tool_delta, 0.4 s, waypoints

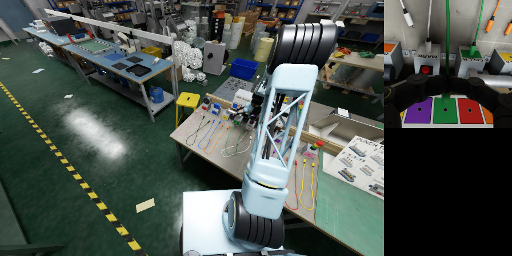R 444 719 727, 10 96 25, -85 -5 52, 0, tips 0 -13 158, 30 102 173, 0 9 160, -30 103 172. Base. Camera 902, 0 76 65, 100 0 0

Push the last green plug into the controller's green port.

R487500503500498499500t500503498i500503499m500495497r500502499 B500500500
